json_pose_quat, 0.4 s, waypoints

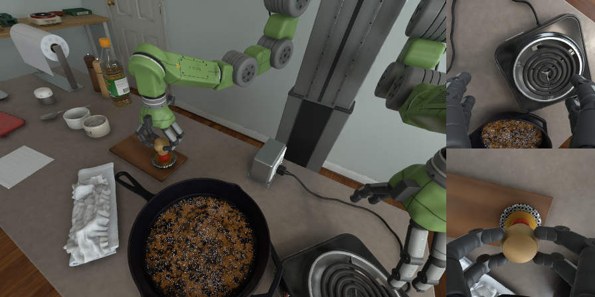R 537 -350 80, 0 -1 -100, -24 97 -1, 34, tips 18 -26 130, 18 24 130, -18 23 130, -18 -24 130. L 569 216 190, 0 0 -100, 89 46 0, 126, tips 18 74 147, 18 -74 147, -18 -74 147, -18 74 147. Base. Camera 871 50 523, -66 -36 -67, -52 85 6
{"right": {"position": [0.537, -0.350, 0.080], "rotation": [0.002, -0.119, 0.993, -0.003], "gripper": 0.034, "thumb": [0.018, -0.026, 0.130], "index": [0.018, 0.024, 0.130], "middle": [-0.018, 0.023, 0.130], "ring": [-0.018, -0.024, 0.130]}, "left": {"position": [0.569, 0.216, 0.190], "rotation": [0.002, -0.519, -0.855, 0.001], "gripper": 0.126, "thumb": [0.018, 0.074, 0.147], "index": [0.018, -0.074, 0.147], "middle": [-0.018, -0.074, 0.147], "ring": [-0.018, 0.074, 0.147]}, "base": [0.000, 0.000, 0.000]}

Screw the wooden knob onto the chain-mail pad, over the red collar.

{"right": {"position": [0.535, -0.350, 0.075], "rotation": [0.000, 0.363, 0.932, -0.001], "gripper": 0.019, "thumb": [0.018, -0.013, 0.124], "index": [0.018, 0.002, 0.120], "middle": [-0.018, 0.004, 0.120], "ring": [-0.018, -0.003, 0.120]}, "left": {"position": [0.569, 0.215, 0.190], "rotation": [0.003, -0.519, -0.855, 0.000]}}
